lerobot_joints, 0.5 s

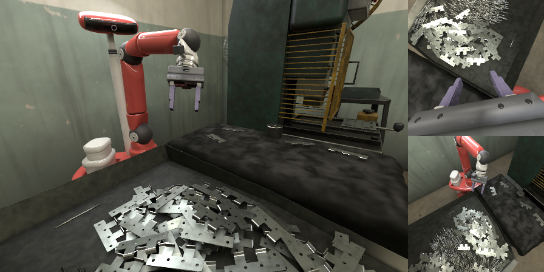R joints 27 -3 -18 96 -29 71 -125, 294 -375 746, -12 -51 -85, -99 9 9, 63. Torso joints 103. Camera 300 -939 854, 8 94 -34, 99 -10 -3
{"j1.pos": 26.7, "j2.pos": -2.7, "j3.pos": -17.5, "j4.pos": 96.0, "j5.pos": -29.3, "j6.pos": 71.3, "j7.pos": -124.9, "grip.pos": 57, "t1.pos": 102.9}

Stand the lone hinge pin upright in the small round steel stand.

{"j1.pos": 34.0, "j2.pos": 0.0, "j3.pos": -23.8, "j4.pos": 109.1, "j5.pos": -45.9, "j6.pos": 58.4, "j7.pos": -103.2, "grip.pos": 36, "t1.pos": 103.0}
